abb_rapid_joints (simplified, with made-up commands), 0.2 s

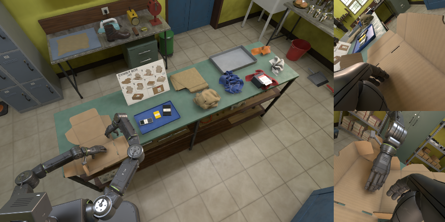R joints 82 44 -86 61 124 -80 -73, 566 -243 954, -13 1 -99, 3 100 1, 51, tips 13 9 105, 17 71 105, 4 72 105, -11 71 102, -22 69 93. L joints 66 14 -90 81 70 -43 -4, 501 -99 832, 1 -2 -100, -32 95 -2, 81, tips 14 10 102, 18 -90 104, 3 -92 104, -11 -90 102, -23 -88 85. Torso joints 727. Base. Camera -70 -502 2177, 51 -12 -85, -25 -97 -1
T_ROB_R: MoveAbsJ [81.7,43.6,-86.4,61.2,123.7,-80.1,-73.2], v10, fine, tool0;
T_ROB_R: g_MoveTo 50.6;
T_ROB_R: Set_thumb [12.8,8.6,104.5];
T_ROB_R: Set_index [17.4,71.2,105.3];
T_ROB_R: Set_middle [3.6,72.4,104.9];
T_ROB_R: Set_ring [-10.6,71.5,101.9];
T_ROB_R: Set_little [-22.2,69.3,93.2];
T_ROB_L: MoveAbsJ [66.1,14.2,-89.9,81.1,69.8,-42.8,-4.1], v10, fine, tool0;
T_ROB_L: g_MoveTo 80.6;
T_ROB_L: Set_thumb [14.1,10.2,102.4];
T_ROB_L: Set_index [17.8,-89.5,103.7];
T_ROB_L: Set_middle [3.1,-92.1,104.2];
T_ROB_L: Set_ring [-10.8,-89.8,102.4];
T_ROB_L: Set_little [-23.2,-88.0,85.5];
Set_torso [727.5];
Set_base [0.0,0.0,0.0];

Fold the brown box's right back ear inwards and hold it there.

T_ROB_R: MoveAbsJ [88.7,39.1,-98.3,56.1,131.5,-81.0,-76.1], v300, fine, tool0;
T_ROB_R: g_MoveTo 40.4;
T_ROB_R: Set_thumb [12.8,18.6,103.5];
T_ROB_R: Set_index [17.4,65.3,105.3];
T_ROB_R: Set_middle [3.6,69.3,104.9];
T_ROB_R: Set_ring [-10.6,70.7,101.9];
T_ROB_R: Set_little [-23.1,72.6,91.8];
T_ROB_L: MoveAbsJ [65.8,13.8,-90.3,80.4,69.8,-43.3,-3.9], v30, fine, tool0;
T_ROB_L: g_MoveTo 73.6;
T_ROB_L: Set_thumb [17.7,6.2,103.4];
T_ROB_L: Set_index [17.6,-89.2,103.9];
T_ROB_L: Set_middle [3.6,-73.4,107.0];
Set_torso [725.5];
Set_base [-0.1,0.1,0.0];
